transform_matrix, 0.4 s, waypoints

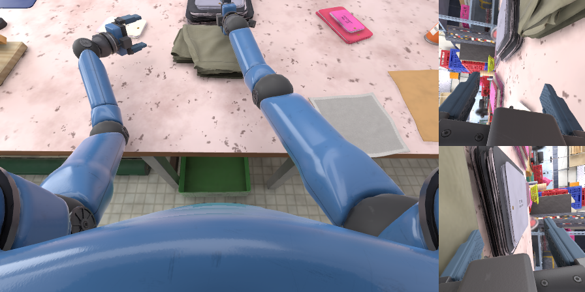R 936 -16 113, 94 21 -26, 26 6 96, 90. L 818 319 106, 81 -54 -22, -19 12 -98, 90. Base. Head 0 64. Camera 92 0 556, 43 0 -90, 0 -100 0
right matrix: -0.217 0.256 0.942 0.936 0.976 0.056 0.209 -0.016 0.001 0.965 -0.262 0.113; gripper: 0.090
left matrix: -0.551 -0.185 0.813 0.818 -0.834 0.120 -0.538 0.319 0.002 -0.975 -0.221 0.106; gripper: 0.090
base: 0.000 0.000 0.000
head: 0.000 1.121

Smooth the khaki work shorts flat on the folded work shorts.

right matrix: -0.216 0.255 0.942 0.935 0.976 0.056 0.208 -0.018 0.000 0.965 -0.262 0.097
left matrix: -0.551 -0.185 0.813 0.817 -0.834 0.119 -0.538 0.319 0.003 -0.975 -0.220 0.106
